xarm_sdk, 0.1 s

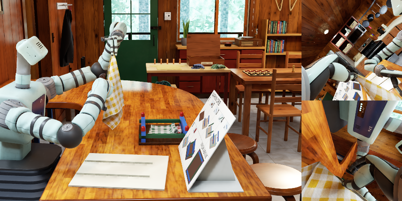R 408 45 1189, 30 83 -47, -94 34 0, 30, tips 13 18 105, 18 60 105, 3 60 105. L 473 77 1400, 2 -52 -85, -4 85 -53, 0, tips 12 -38 104, 18 -41 105, 4 -34 103. Base. Camera 695 -1695 1626, -3 97 -24, 100 3 0
right.set_servo_cartesian([407.6, 45.1, 1188.7, 179.6, 61.9, -110.4])
right.set_gripper_position(315)
right.move_thumb(12.8, 17.9, 104.7)
right.move_index(17.7, 60.5, 105.4)
right.move_middle(3.2, 60.3, 105.1)
left.set_servo_cartesian([472.5, 77.0, 1400.0, -148.3, -0.1, -177.4])
left.set_gripper_position(0)
left.move_thumb(11.5, -37.7, 103.8)
left.move_index(18.3, -41.2, 105.2)
left.move_middle(3.6, -33.8, 102.5)
base.move(0.0, 0.0, 0.0)

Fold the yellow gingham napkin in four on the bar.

right.set_servo_cartesian([408.9, 44.7, 1188.6, 179.6, 61.9, -110.4])
right.move_thumb(13.0, 18.3, 104.7)
right.move_index(17.7, 60.7, 105.4)
right.move_middle(3.2, 59.4, 104.3)
left.set_servo_cartesian([472.3, 77.3, 1400.5, -148.3, 0.0, -177.4])
left.move_thumb(16.2, -63.7, 89.9)
left.move_index(14.8, -19.7, 93.4)
left.move_middle(5.0, -28.7, 98.9)
base.move(0.2, -0.2, 0.0)
